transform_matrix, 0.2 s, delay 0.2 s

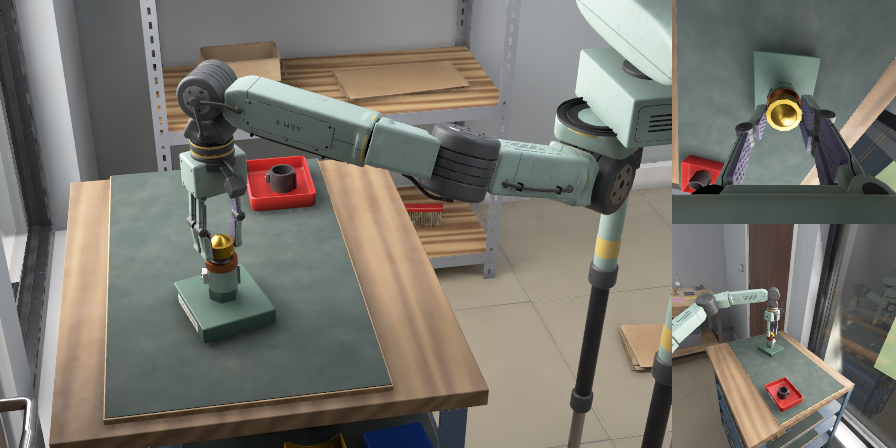R 833 29 146, 0 0 -100, 94 35 0, 42. Camera 908 1345 985, -16 -83 -53, -98 19 0
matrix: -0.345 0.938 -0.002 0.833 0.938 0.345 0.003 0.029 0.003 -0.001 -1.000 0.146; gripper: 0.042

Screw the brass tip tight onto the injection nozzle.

matrix: -0.270 0.963 -0.001 0.833 0.963 0.270 0.003 0.029 0.003 0.000 -1.000 0.140; gripper: 0.032
